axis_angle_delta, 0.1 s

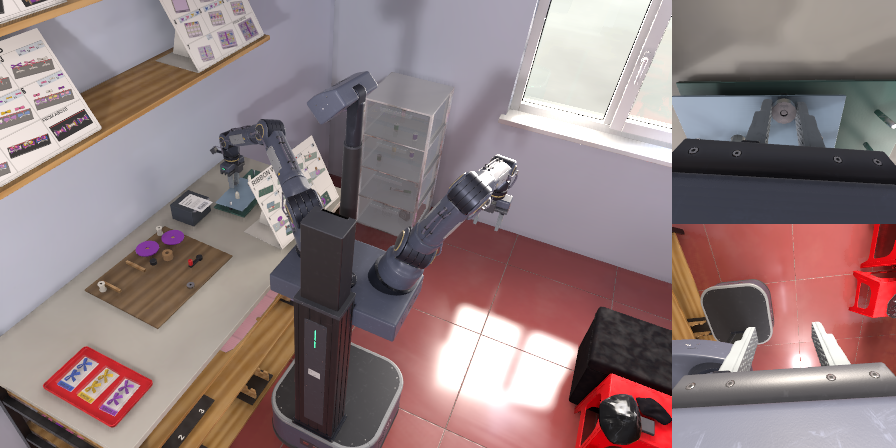R 297 -365 306, 0 0 -100, -1 -100 0, 62. L 336 715 53, 0 1 -100, 100 -2 0, 26. Base. Camera -1192 -511 1441, 69 33 -64, 46 -89 4

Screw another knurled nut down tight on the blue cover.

right position: 0.0 0.0 0.0; rotation: 0.71 -0.70 -0.01 0.1
left position: -0.1 -0.1 0.0; rotation: -0.02 0.00 -1.00 29.0; gripper: 1.7
